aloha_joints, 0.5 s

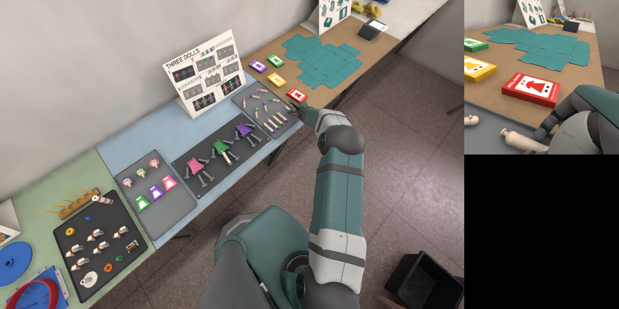R joints -40 73 63 -3 47, 628 521 822, -5 53 -85, 100 7 -2, 9, tips 15 30 124, 15 63 125, 6 43 74. Torso joints 673. Base. Head 53 66. Camera -24 221 1601, 24 33 -91, 80 -60 0
[-0.696, 1.267, 1.106, -0.045, 0.818, 0.09, 0.015, 0.030, 0.124, 0.015, 0.063, 0.125, 0.006, 0.043, 0.074, 0.673, 0.000, 0.000, 0.000, 0.930, 1.151]

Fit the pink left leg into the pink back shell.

[-0.695, 1.274, 1.101, -0.047, 0.817, 0.03, 0.015, 0.034, 0.124, 0.016, 0.058, 0.125, 0.006, 0.043, 0.074, 0.673, 0.000, 0.000, 0.000, 0.929, 1.150]
